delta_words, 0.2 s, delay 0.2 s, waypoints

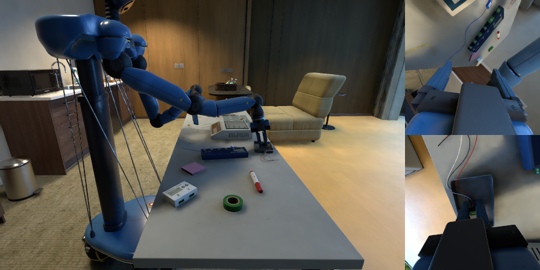R 310 409 1031, 20 96 -20, -97 23 12, 19. L -16 290 1154, 12 54 -83, 50 -76 -42, 93. Base. Camera 434, 0 33 95, 100 1 0

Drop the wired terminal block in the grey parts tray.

R near 1 ccw 1 open 11 L right 0 tipleft 1 B500500500
